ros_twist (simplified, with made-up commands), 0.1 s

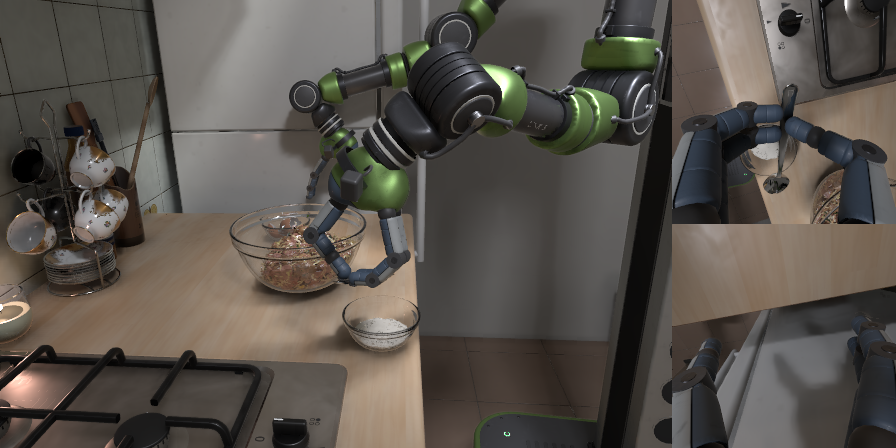R 584 -92 45, 0 0 -100, 100 0 0, 126, tips 0 -75 146, 12 74 147, -12 74 147. L 436 551 127, 17 22 -96, 97 -20 13, 1, tips 0 10 129, 12 -9 131, -12 -9 131. Camera 330 1073 384, 21 -92 -33, -98 -21 -4

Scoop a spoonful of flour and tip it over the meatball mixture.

right_twist: {linear: {x: 0.000, y: 0.000, z: 0.000}, angular: {x: 0.00, y: 0.00, z: 0.00}}
right_gripper: {position: 0.126}
right_thumb: {thumb_x: 0.000, thumb_y: 0.000, thumb_z: 0.000}
right_index: {index_x: 0.000, index_y: 0.000, index_z: 0.000}
right_middle: {middle_x: 0.000, middle_y: 0.000, middle_z: 0.000}
left_twist: {linear: {x: 0.025, y: 0.120, z: -0.002}, angular: {x: 0.18, y: -0.13, z: -0.17}}
left_gripper: {position: 0.000}
left_thumb: {thumb_x: 0.000, thumb_y: 0.000, thumb_z: 0.000}
left_index: {index_x: 0.000, index_y: 0.000, index_z: 0.000}
left_middle: {middle_x: 0.000, middle_y: 0.000, middle_z: 0.000}
